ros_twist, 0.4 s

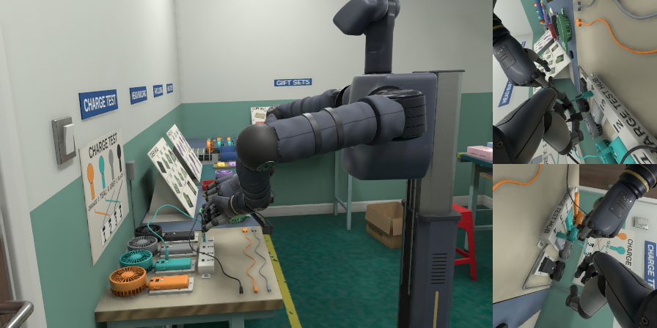R 548 -161 117, 81 -32 -48, 37 93 0, 7, tips 18 31 106, 18 63 108, 6 43 74, -10 40 66, -22 39 59. L 556 -8 90, 86 12 -49, -11 99 5, 4, tips 18 -33 106, 19 -60 108, 6 -45 62, -10 -43 55, -22 -42 51. Base. Camera 397 1113 521, 1 -98 -21, -100 -1 -3

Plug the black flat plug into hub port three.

right_twist: {linear: {x: 0.000, y: 0.000, z: 0.000}, angular: {x: 0.00, y: 0.00, z: 0.00}}
right_gripper: {position: 0.007}
right_thumb: {thumb_x: 0.000, thumb_y: 0.000, thumb_z: 0.000}
right_index: {index_x: 0.000, index_y: 0.000, index_z: 0.000}
right_middle: {middle_x: 0.000, middle_y: 0.000, middle_z: 0.000}
right_ring: {ring_x: 0.000, ring_y: 0.000, ring_z: 0.000}
right_little: {little_x: 0.000, little_y: 0.000, little_z: 0.000}
left_twist: {linear: {x: 0.001, y: 0.000, z: -0.068}, angular: {x: 0.23, y: 0.06, z: 0.09}}
left_gripper: {position: 0.000}
left_thumb: {thumb_x: 0.000, thumb_y: 0.000, thumb_z: 0.000}
left_index: {index_x: -0.001, index_y: 0.002, index_z: 0.000}
left_middle: {middle_x: 0.000, middle_y: 0.000, middle_z: 0.000}
left_ring: {ring_x: 0.000, ring_y: 0.000, ring_z: 0.000}
left_little: {little_x: 0.000, little_y: 0.000, little_z: 0.000}
cmd_vel: {linear: {x: 0.000, y: 0.000}, angular: {z: 0.000}}
